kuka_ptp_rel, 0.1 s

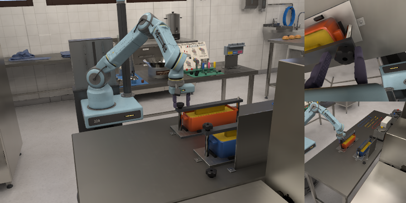R joints -62 46 -53 94 21 72 163, 529 268 137, 0 0 -100, -12 -99 0, 47. Torso joints 531. Base. Camera 1532 -162 533, -90 29 -33, 32 95 -4

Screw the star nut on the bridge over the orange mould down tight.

PTP_REL {A1 0.39, A2 -0.29, A3 0.59, A4 0.00, A5 -0.43, A6 -0.32, A7 -1.54}
